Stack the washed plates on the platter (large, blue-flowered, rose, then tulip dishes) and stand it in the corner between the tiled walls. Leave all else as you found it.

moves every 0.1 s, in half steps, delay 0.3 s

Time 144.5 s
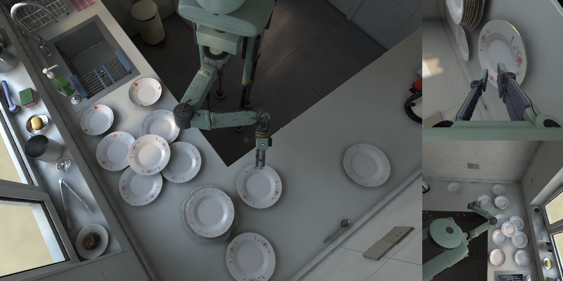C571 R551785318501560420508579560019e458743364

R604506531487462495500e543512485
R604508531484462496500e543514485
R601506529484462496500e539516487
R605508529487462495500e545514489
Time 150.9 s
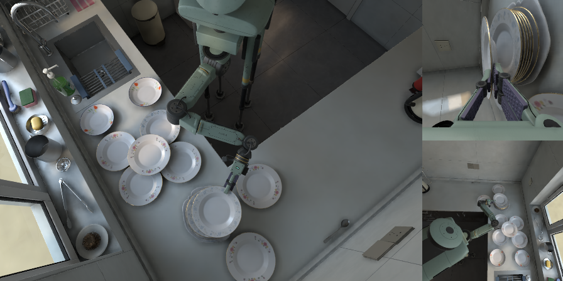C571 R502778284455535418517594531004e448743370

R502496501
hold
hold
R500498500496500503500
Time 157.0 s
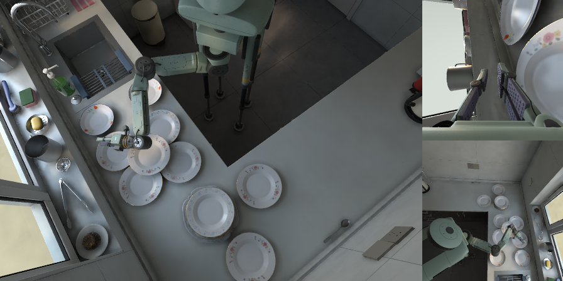C571 R348779349404526514525597496020e409739427

R458506509e499500502
R465506510
hold
hold
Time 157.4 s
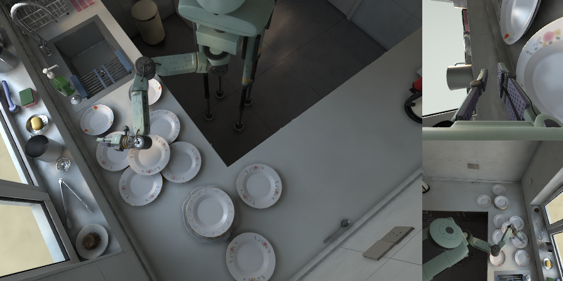C571 R346779349404526514525597496020e409740427

hold
hold
B498502501
B496507503
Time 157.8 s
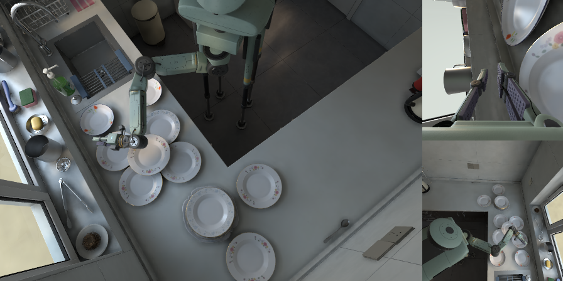C571 R342780350404526514526597496020e409739428

B493514505
B490520507
B488525509
R500498500 B486529511
B483533512
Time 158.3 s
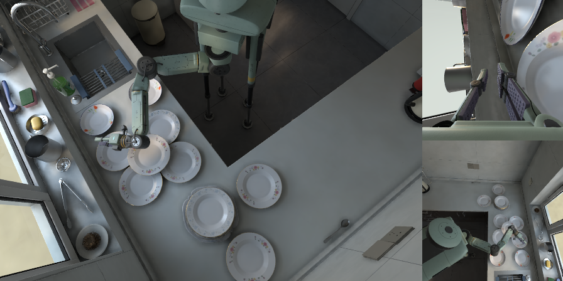C571 R348780349404526513526597496020e416739427

B481537513
B480540514
B479542516
B478543516
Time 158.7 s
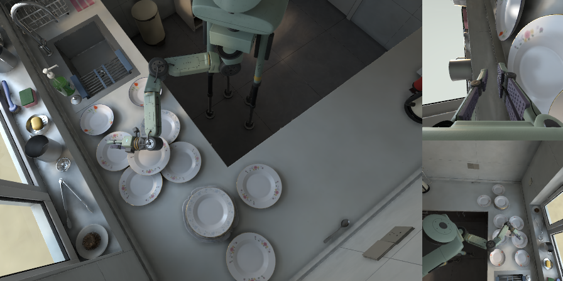C571 R367780344404526510526597497020e433739425

B477543516
B478542515
B479541515
B480539515
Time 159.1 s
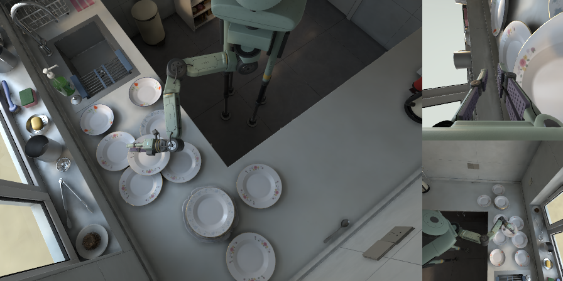C571 R390780340404526506526597498020e451739423

B481537514
B483534513
B485530511
B487526509
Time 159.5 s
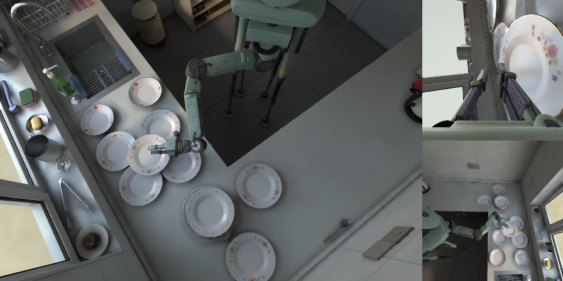C571 R420780336403526501526597500020e479739423

B490520507
B492515506
B495509504
hold
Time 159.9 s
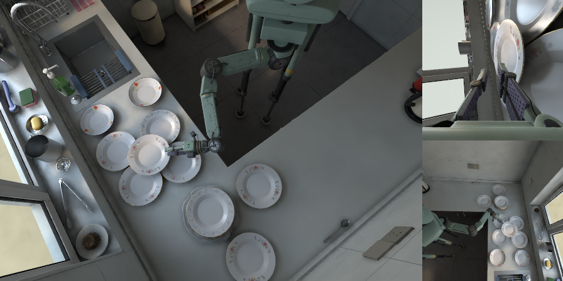C571 R439780335403526498526597500020e494739423

hold
hold
hold
hold
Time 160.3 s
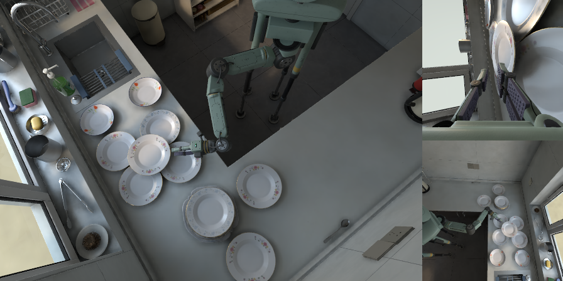C571 R444780334403526497526597501020e497739423

hold
hold
R505504503
R510512506
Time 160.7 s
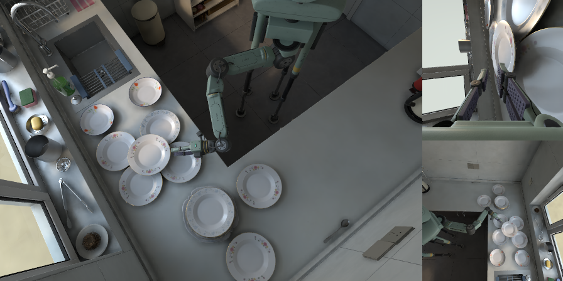C571 R444780334403526497526597501020e497739423

R505536507500502500500
R497556505
R494558503500502500500
R495542502
R497524501
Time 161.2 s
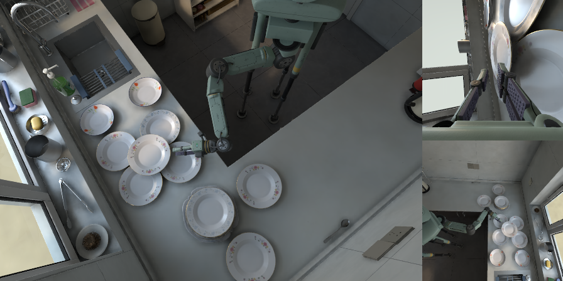C571 R445785335403526498526597500020e496743423

hold
hold
R500500500
R496502500
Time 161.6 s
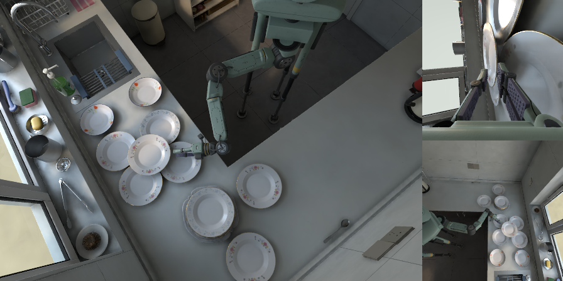C571 R444792336403526498526597500020e496747422

R475514500e501504494
R452526500502500501500
R443524500
R447516500
R459506500
